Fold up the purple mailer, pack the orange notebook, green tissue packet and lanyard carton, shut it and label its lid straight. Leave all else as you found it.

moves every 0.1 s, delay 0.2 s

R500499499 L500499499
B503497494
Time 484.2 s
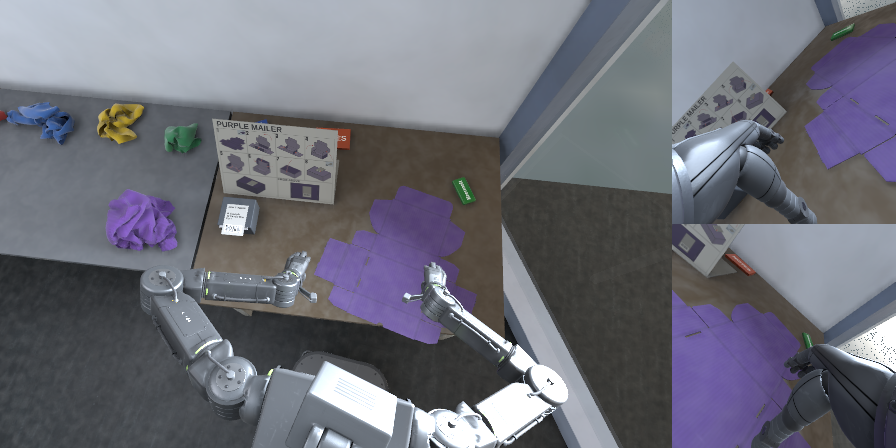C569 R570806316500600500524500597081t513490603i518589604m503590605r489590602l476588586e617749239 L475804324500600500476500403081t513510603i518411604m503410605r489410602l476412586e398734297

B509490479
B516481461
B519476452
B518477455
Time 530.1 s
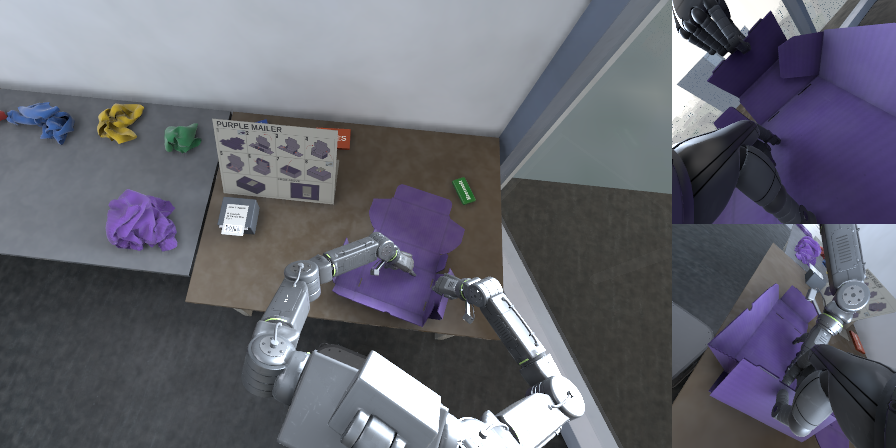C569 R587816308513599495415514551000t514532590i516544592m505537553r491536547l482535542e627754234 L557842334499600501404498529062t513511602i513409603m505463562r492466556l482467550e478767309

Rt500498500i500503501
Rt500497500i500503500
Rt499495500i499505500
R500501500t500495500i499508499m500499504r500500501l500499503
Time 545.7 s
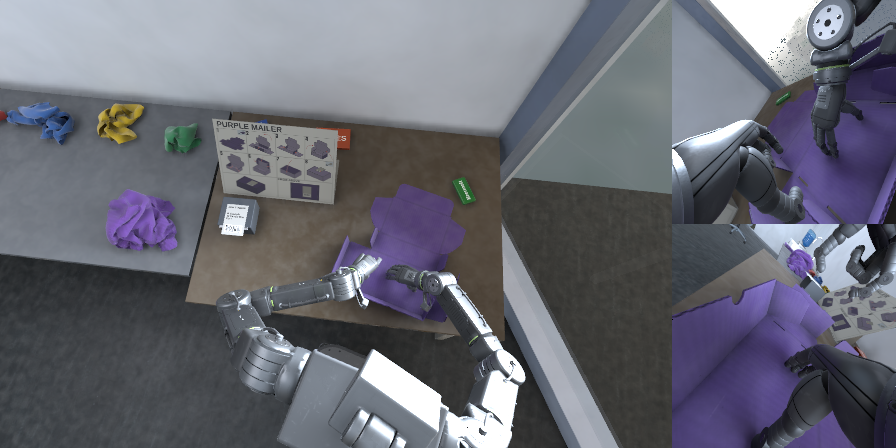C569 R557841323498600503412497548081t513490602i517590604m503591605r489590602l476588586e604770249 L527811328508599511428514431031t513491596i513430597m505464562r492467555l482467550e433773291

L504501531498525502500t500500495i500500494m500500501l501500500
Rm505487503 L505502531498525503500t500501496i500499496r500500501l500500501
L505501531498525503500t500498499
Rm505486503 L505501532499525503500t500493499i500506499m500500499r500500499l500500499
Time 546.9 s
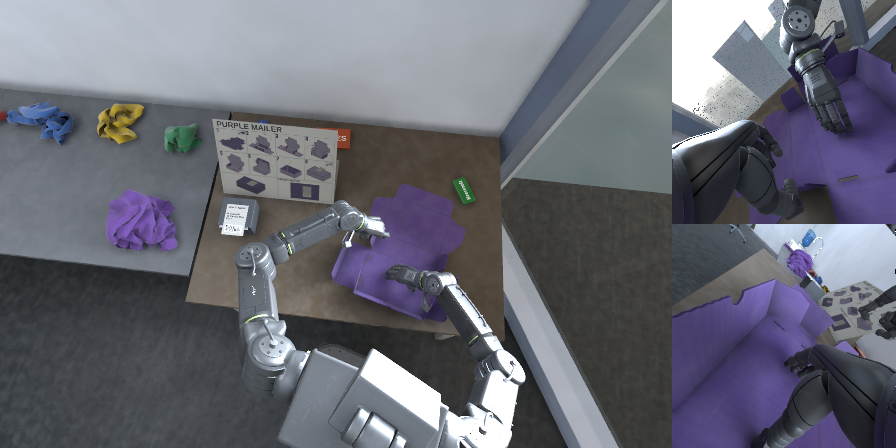C569 R557841323498600503413497548081t513489602i517590604m503591605r489590602l476588586e604770249 L532814357501600501400501504018t514482590i514441591m505464561r492466555l482467549e448755318

L506526519500510501500t501496500i500502500m500500501r500500501l501500500
L505532514t500495499i500504499m500500499r499500500
L503534509t500500501i500501502m500500501r500500501l500500501
L502534504t500498501
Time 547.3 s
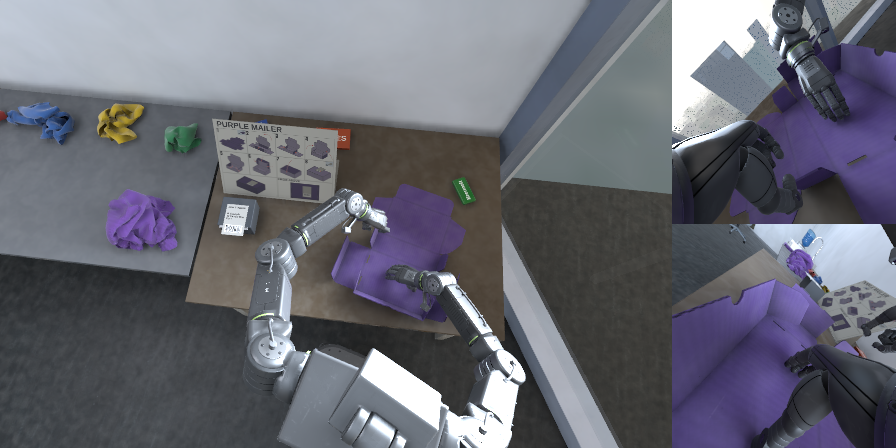C569 R557841323498600503413497548081t513489602i517590604m503591605r489590602l476588586e604770249 L534818363501600500402501520013t514479590i515444590m505464561r492466555l482467549e462755320

L501527501t500499500i500502500
Rm505483503 Lt501491497i502509496m500500498r500500498l500500498
Lt500499499i500502499m500499500r499500500l501500500
Lt500502501i499499501m500500501r500500501l500500501
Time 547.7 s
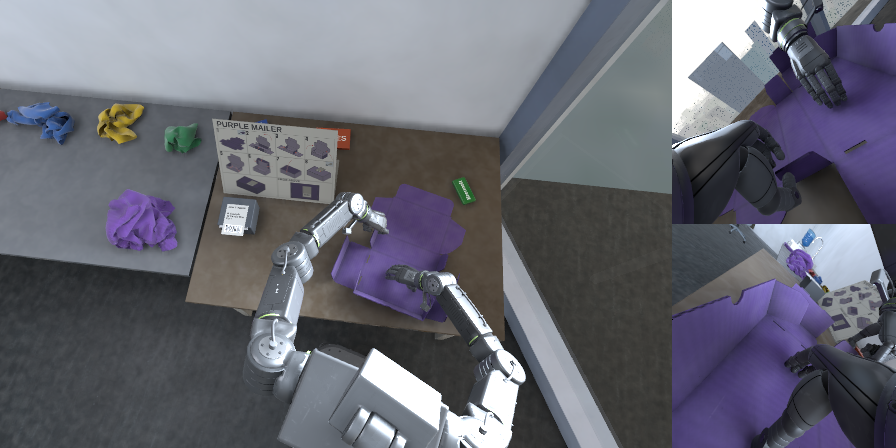C569 R557841323498600503413497549081t513489602i517590604m503591605r489590602l476588586e604770249 L535828366500600500402500522010t514477590i515445592m505464562r492466555l482467550e472757319

L500501500t500499502i500502503r500500501l500500501
Rt497505501m505482503 Li500503501
Lt500496500i500505500
Lt500496500i500505500
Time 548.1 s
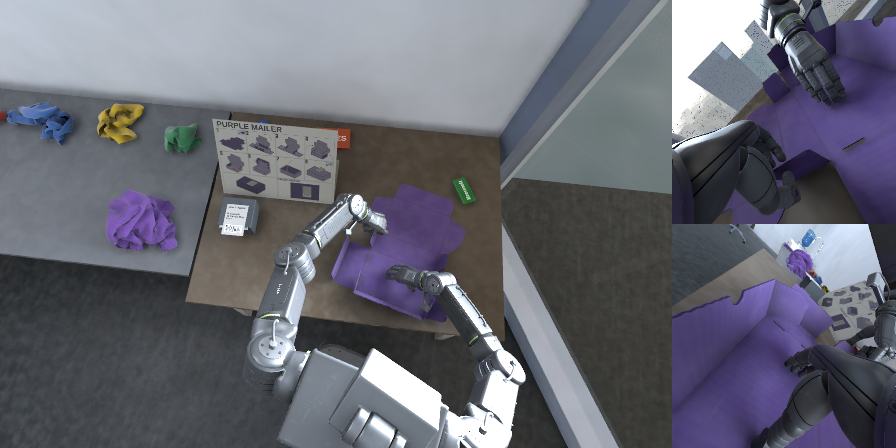C569 R557841323498600503413497549081t513489602i517590604m503591605r489590602l476588586e604770249 L535830366500600500402500522005t514474591i515449592m505464562r492466556l482467550e474758318

Li501505500
Lt500502500i501505500
Lt500499498i500502498
Rm505482503 Lt501493496i501505496m500500498r500500498l500500498
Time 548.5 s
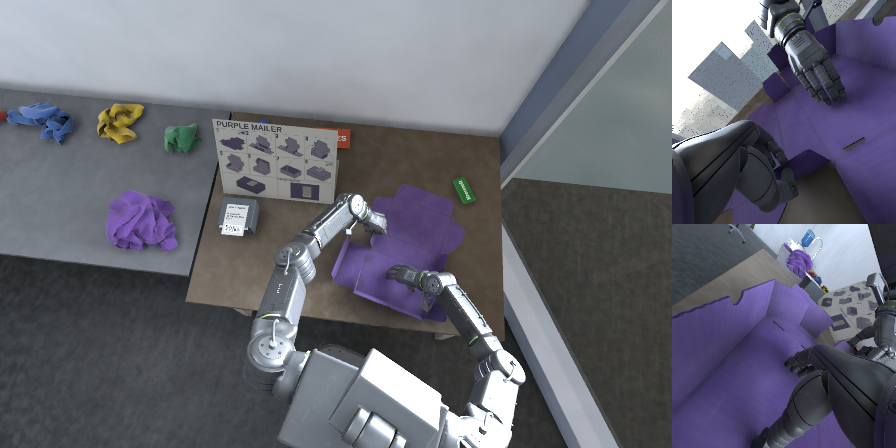C569 R557841323498600503413497549081t513489602i517590604m503590605r489590602l476588586e604770249 L535830366500600500402500522000t514471591i516455592m505464563r492466556l482467550e474758318

L498497494504500499500t502484492i503512492m500500497l501500498
L494492483509500496500t502483491i503514491r500500497e450505496
L489489472514500494500i503514490m500500497l501499498
Rm504481502 L486490463517500492500i504515489m500500497r500500498
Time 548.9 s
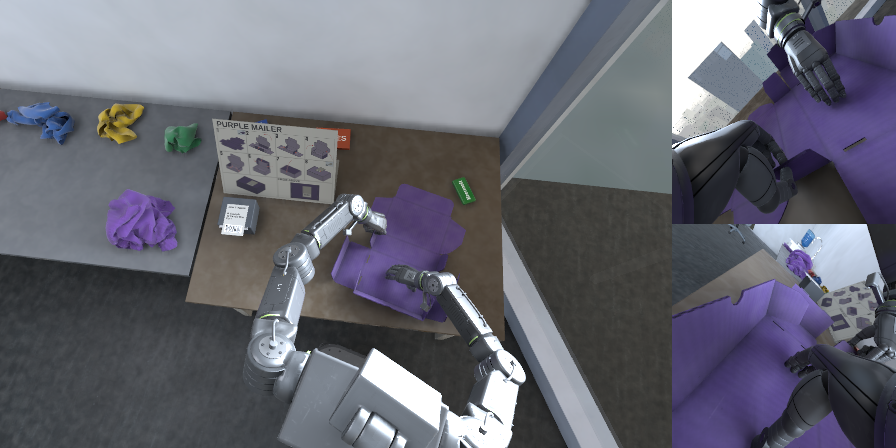C569 R557841323498600503413497549081t513489602i517590604m503590605r489590602l476588586e604770249 L535830366500600501402500522000t514470590i516457591m505463561r492466554l482467549e473758318

L485495457519500492500i504515488r500500498l500500498
Rm501484502 L485501455519500492500m500500497r500500498l500500498
L486508456519500491500r500500498
Ri499500500m499486502 L487516459519501491500
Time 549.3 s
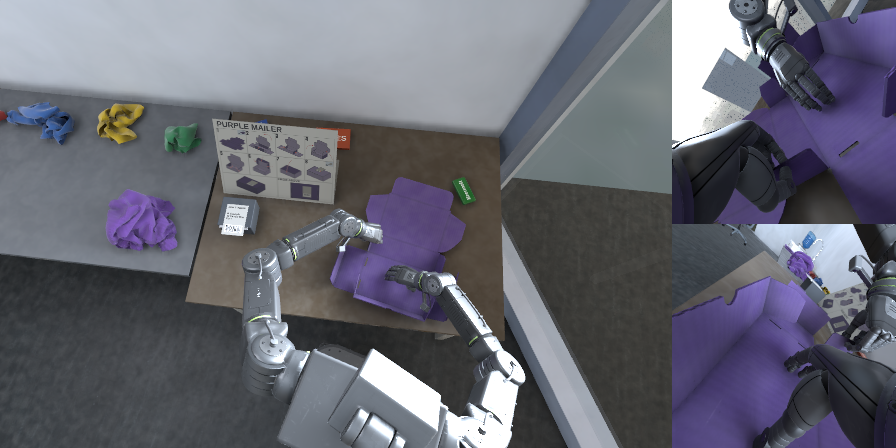C569 R556841323498600503412497548081t511490602i518589604m509587605r489590602l476588586e604770249 L531827357508597521402503522000t513468590i516457591m506463557r492466551l482467546e452760315

Rm499486503 L489523464517501492500m500500498r500500498l500499498
Rm498487503 L491528470515501493500t506485491m500499499r500499498
Rt500504500 L494530478511500495500t506484491i503513490
Rm498488503 L497529488507500497500
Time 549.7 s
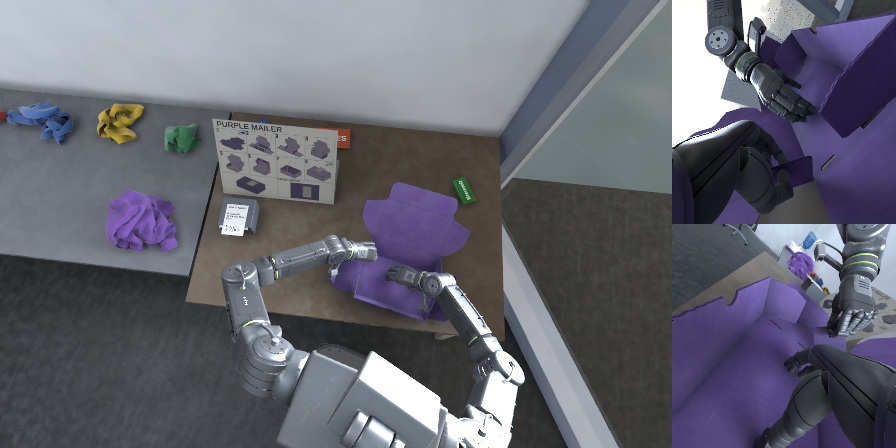C569 R556841322498600503412497547081t511490602i518589604m508587605r489590602l476588586e603770249 L528829345517590540403507523000t510470589i516458590m506462552r492466549l482466544e438762308

Rt502503501m498488503 L499526495
Rt503503501 Li502510492r499499499l500499499
Rt504503501m498488502
Rt505503501m498489502
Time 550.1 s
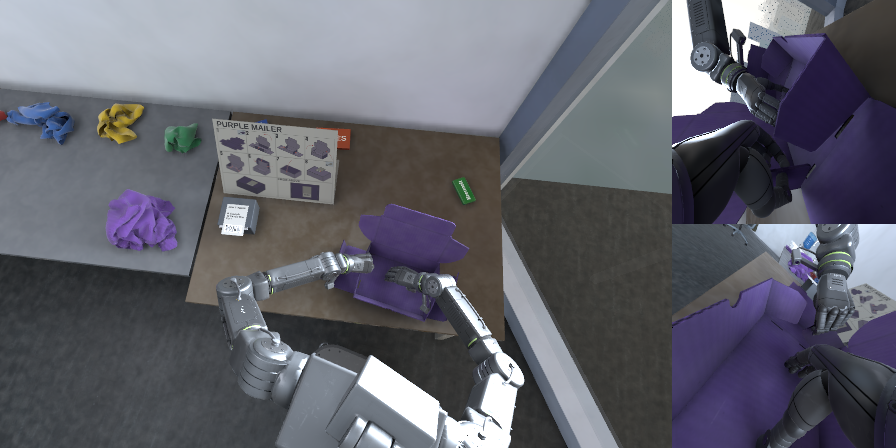C569 R556841322498600503412496547081t509491602i517589604m505588606r489590602l476588586e603770249 L526833340520585549403509524000t508472590i517461589m506462549r492465548l482466543e434767300

Rt506503501m498490502
L503511505r500499500
Rt506502501m499491502
Rt507502501
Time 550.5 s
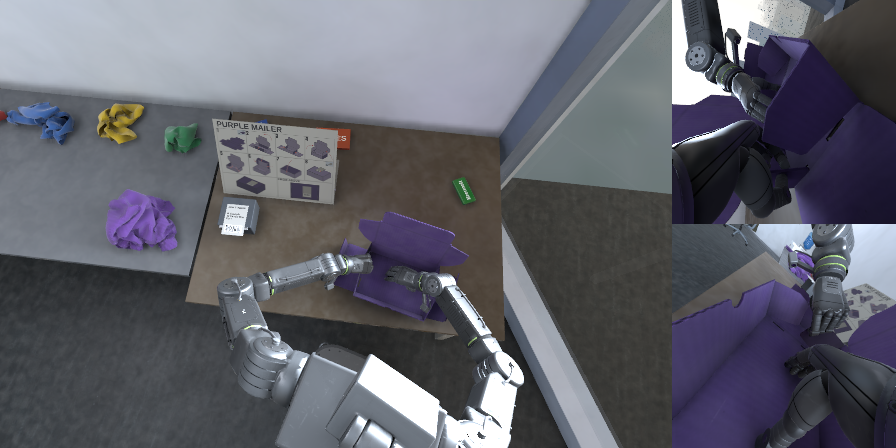C569 R556841322498600503412497547081t510492602i517589604m503587606r489590602l476588586e603770249 L526835340520585550403509524000t507472590i517462589m507462548r491465547l482465543e435768300

Rm499492502
Rt507502501m500492502
Rt507502501m500493502
hold
Rt507502500m500494502
R502506499497502498500
R501487498497507498500m500494502
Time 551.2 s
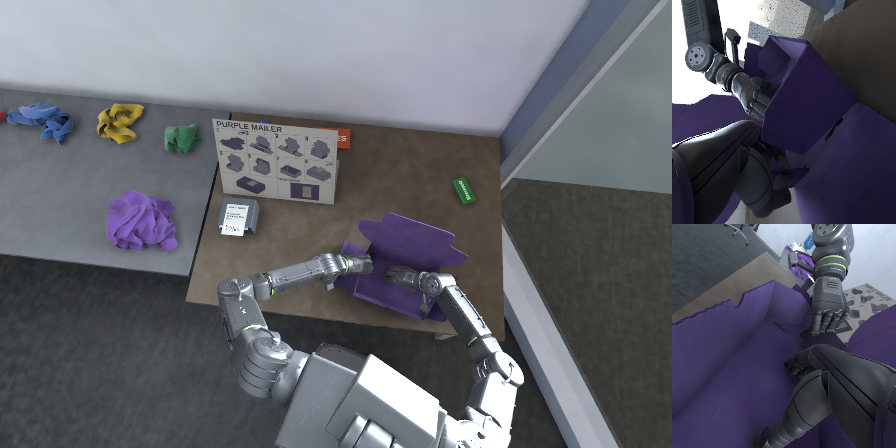C569 R556841322498600503412497547081t513491603i517589604m503588605r489590602l476588586e603770250 L525835340520584550403509524000t507472590i517462589m507462548r491464547l482465542e435768300

R499466498497511498500m500494502
R497446498497515498500t498498501 Lm499500504
R496439496499515499500t495497501m501504499
R497454495t495497500m501507498
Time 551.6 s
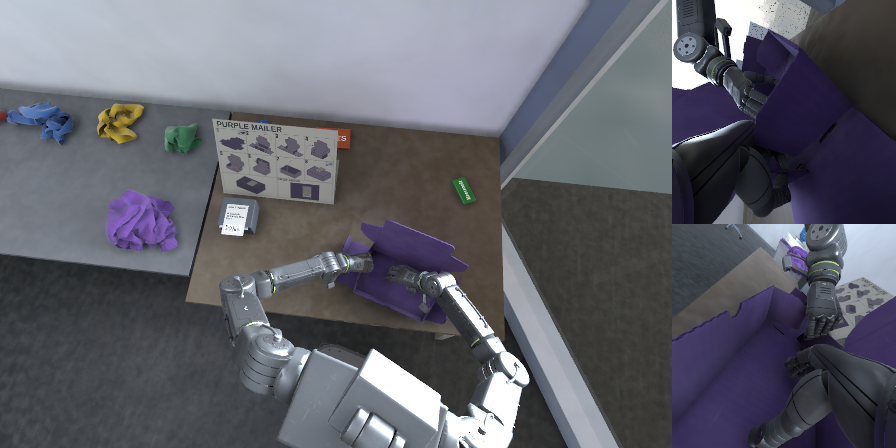C569 R556836322500600501415499553081t518493603i517589604m503583607r489590602l476588586e606770248 L527837342520585549403509524000t507471590i517462589m506462549r491464547l482465542e435768300

R498474496500506500500
Li502510491
hold
hold
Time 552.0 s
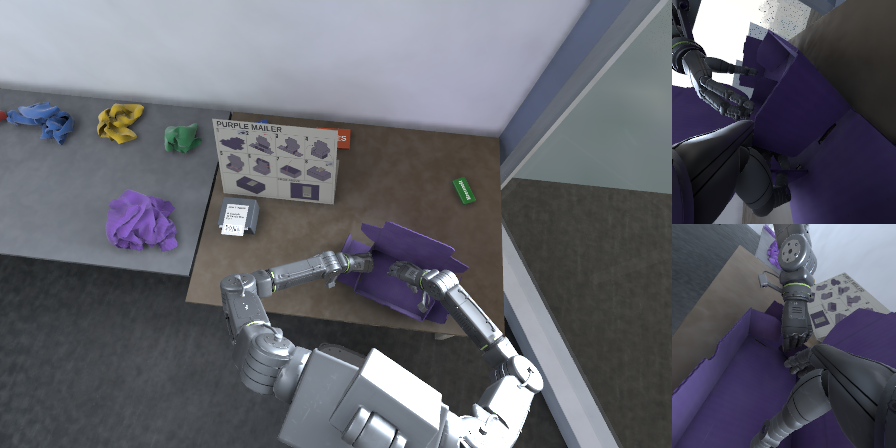C569 R555823321500600500422500562081t513489603i517589604m504589606r489590602l476588586e612766245 L527837342520585548403509524000t507471591i517461590m506462550r491464547l482465542e436768301

hold
R498491495502506501500
R496483490504512503500
R494480484507517505500
R492482479509520506500
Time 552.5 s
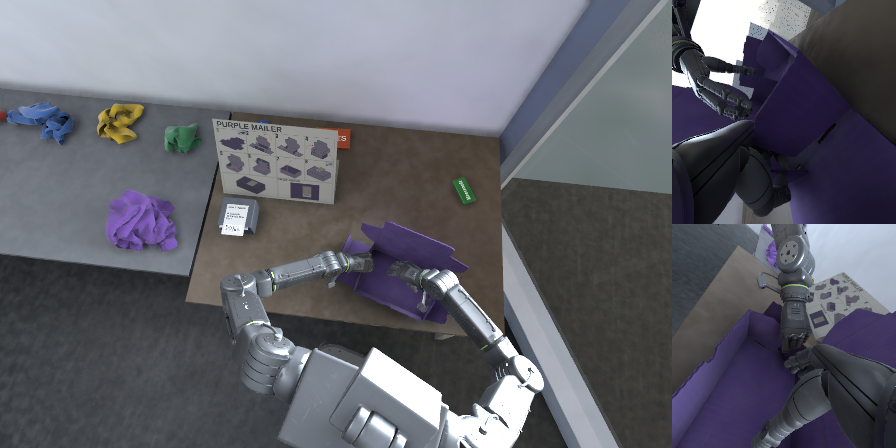C569 R555822321500600500422500563081t513489603i517589604m504589605r489590602l476588586e612766245 L527837342520585548403509524000t507471591i517461590m506462550r491464547l482465542e435768301

R491486476510520507500
R491488474510521507500
R490489473511521507500
R490489473511521507500
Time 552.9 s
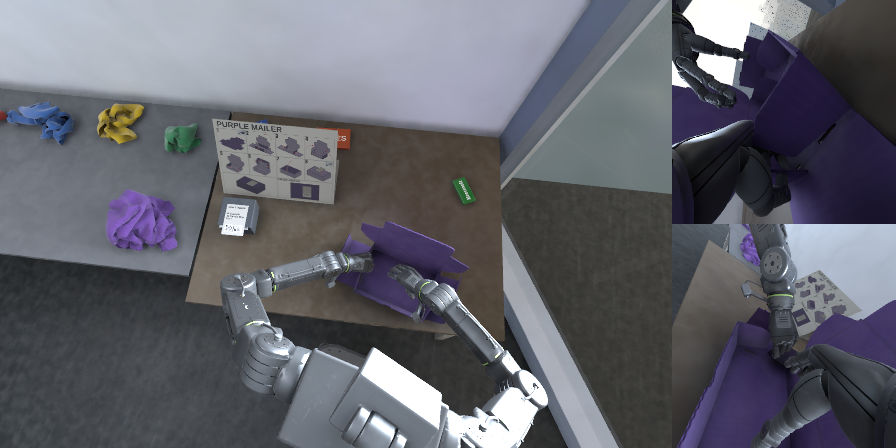C569 R553816316496600509436491576081t513489603i517589604m504589605r489590602l476588586e614769235 L527837342520585548403509524000t507471591i517461590m506462550r491464547l482465542e435767301

R490490474511521506500
R489491475511521506500t500502501i500497501m500498500r500498500l500498501
R485494478512520506500
R480497483514519506500t500504501i500494501m500498500r500497500e454523452
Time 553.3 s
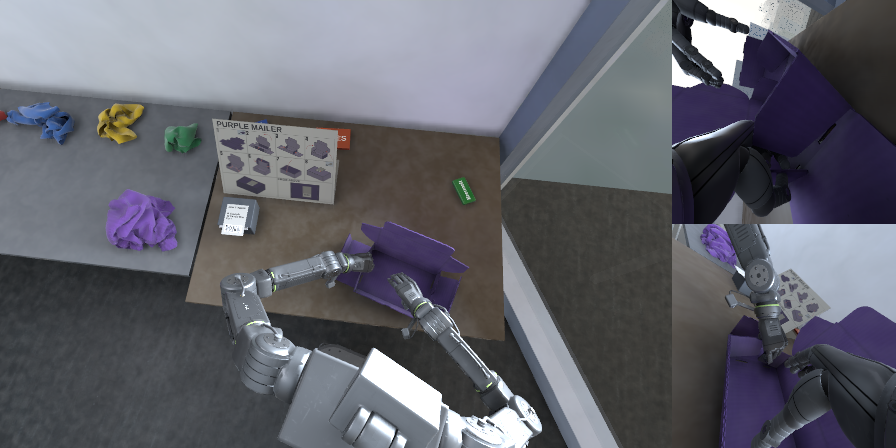C569 R550813308491597521456477587081t513489603i517589604m504589605r489590602l476588586e610775220 L527837342520585548403509524000t507471591i517461590m506462550r491464547l482465542e436767301

R473503489516517506500t500505501i500495501m500495500r500495500l500499501e442523456
R467508495518516505500t500506500i500494500m500493500r500495500l500497502e429522459
R462514500518514504500t500505500i500495500m500495500r500495500l500493503
R462518503518512503500t500504500i500496500m500495500r500495500l500496502
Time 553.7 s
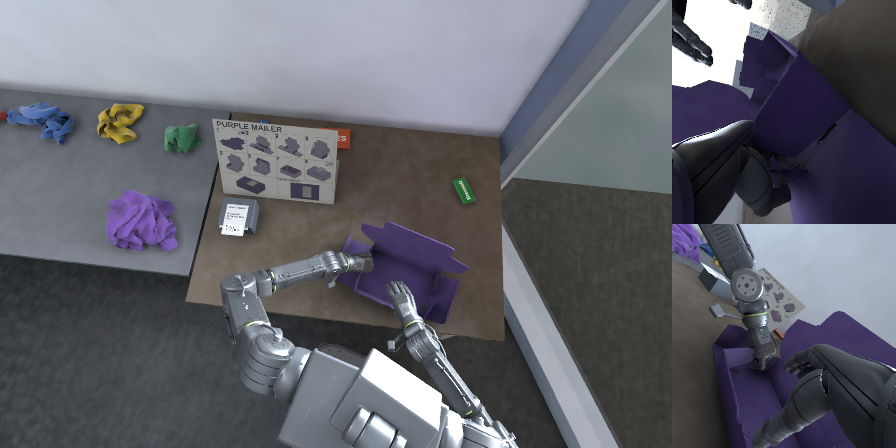C569 R544811303491593536476462590078t513494604i517583605m504586605r489586602l476586587e597783205 L527837342520585548403509524000t507471591i517461590m506462550r491464547l482465542e436767301

R470526504513508502500t500504500i500497500m500495500r500495500l500498501
R481531504508505501500t500502500i500499500m499500500r500496500l500498501
R491526503504502500500t500511500i500495500m500498500
Rt500504500i500499500
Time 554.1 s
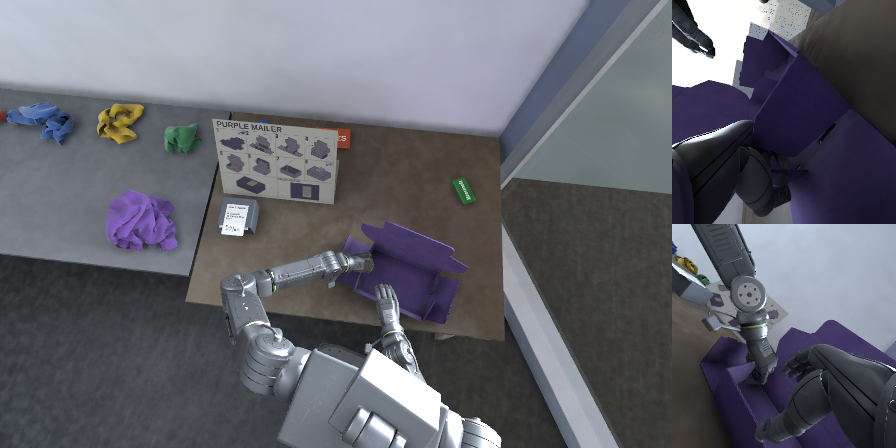C569 R533816305493584554490446583066t513500605i517578605m504579605r489579602l476581589e572788194 L526837342520585548403509524000t507471591i517461590m506462550r491464547l482465542e436768301

Rt500512500i500494500m500495500
Rt499496500i500502500m500499500 L500502498
hold
Rt500493500m500501500
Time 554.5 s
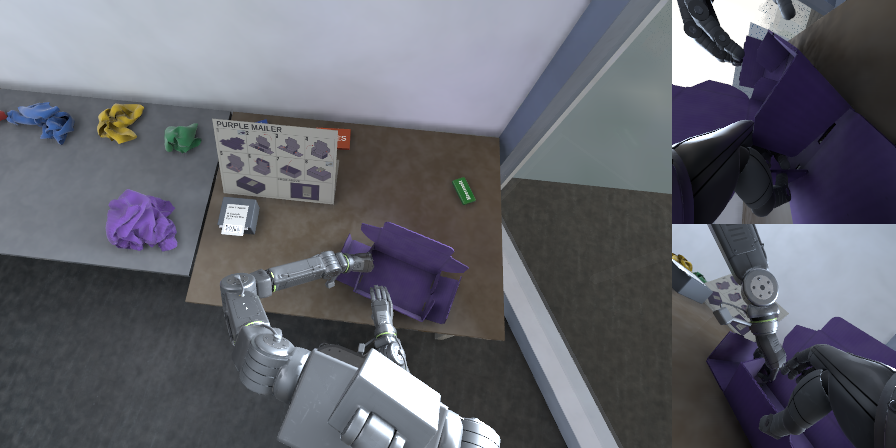C569 R531822306494582557492443582055t513508605i517574605m504577605r489577602l476579590e563788193 L526837342520585548403509524000t507471591i517461590m506462550r491464547l482465542e436768301

hold
hold
hold
R501500500
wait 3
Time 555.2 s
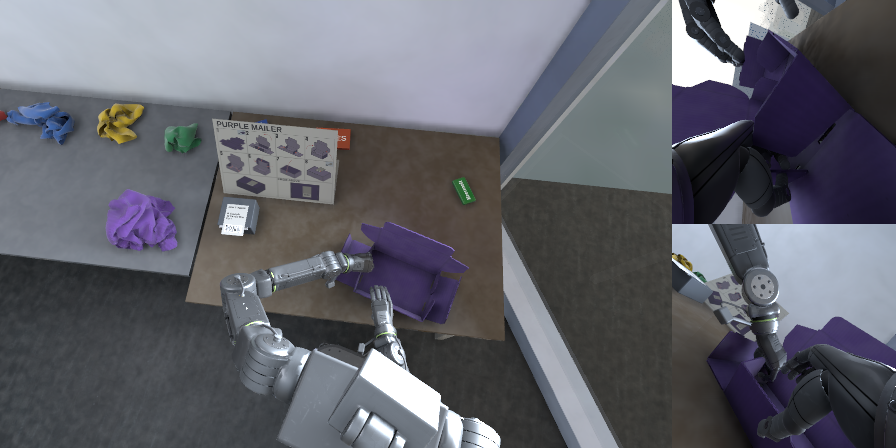C569 R531822306494582557492443582061t513503605i517577605m503576605r489577602l476579590e562788193 L526837342520585548403509524000t507471591i517461590m506462550r491464547l482465542e436768301

R503501509500504500500
R506502519500506500500
R508503526500507500500
R509502526
R508501521
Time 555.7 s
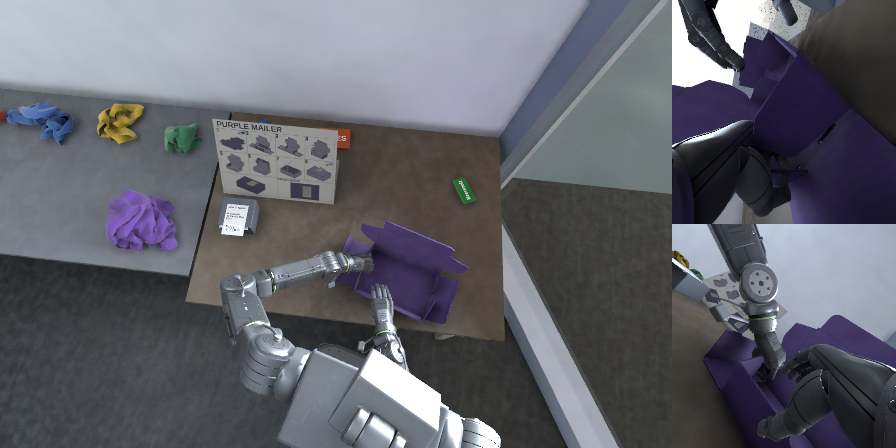C569 R532823308496582557494443582061t513503605i517577605m503576605r489577602l476579590e561788195 L527837342520585548403509524000t507471591i517461590m506462550r491464547l482465542e436768301

R507500516
Rt499501500 L501502497500502498500
R503499505 L502502497502505494500
L503502496504507490500
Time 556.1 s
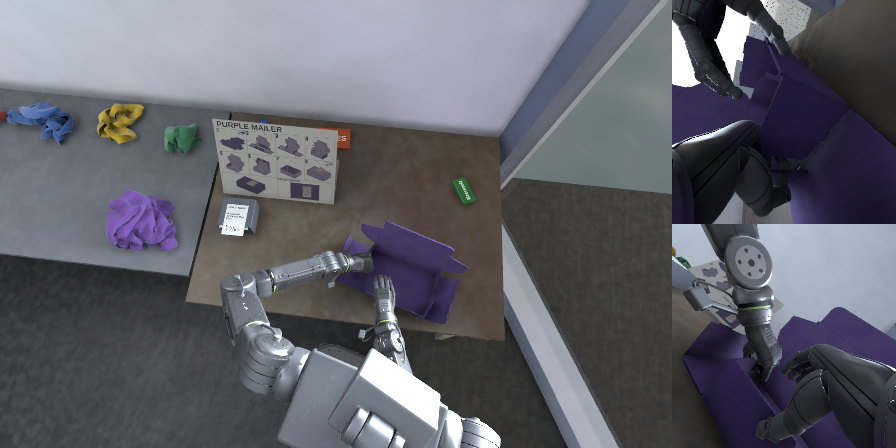C569 R535823315498582557497443582063t513501605i517577605m503576605r489577602l476579590e559789201 L526837342520585548403509524000t507471591i517461590m506462550r491464547l482465542e436768301

Rt499503500 L501503498506508487500e514457547
Rt499504500 L497503501507509486500
L495503502508510485500
Rt499504500 L496503502507512484500
